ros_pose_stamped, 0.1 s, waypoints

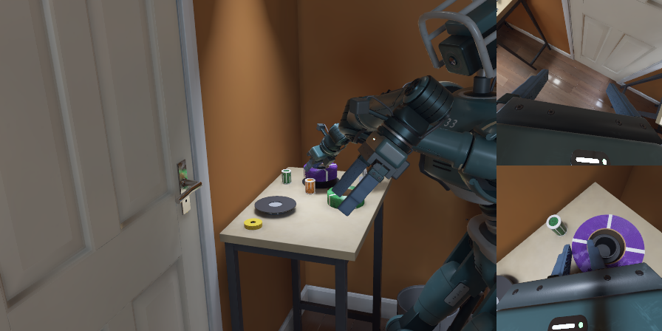R 395 -578 72, 43 -54 -72, -78 -62 0, 30. L 417 440 371, 66 8 -75, -4 -99 -14, 110. Base. Camera 530 1272 719, 5 -95 -32, -100 -3 -6
right_pose: {position: {x: 0.3945, y: -0.5778, z: 0.0723}, orientation: {x: 0.836, y: -0.403, z: 0.337, w: 0.161}}
right_gripper: {position: 0.0298}
left_pose: {position: {x: 0.4169, y: 0.4398, z: 0.3715}, orientation: {x: -0.933, y: 0.041, z: -0.352, w: 0.058}}
left_gripper: {position: 0.1100}
base: {forward: 0.0000, left: 0.0000, turn_left: 0.000}

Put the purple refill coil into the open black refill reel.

right_pose: {position: {x: 0.3947, y: -0.5777, z: 0.0661}, orientation: {x: 0.836, y: -0.403, z: 0.335, w: 0.161}}
right_gripper: {position: 0.0000}
left_pose: {position: {x: 0.4168, y: 0.4400, z: 0.3715}, orientation: {x: -0.933, y: 0.041, z: -0.352, w: 0.058}}
base: {forward: 0.0000, left: 0.0001, turn_left: 0.000}
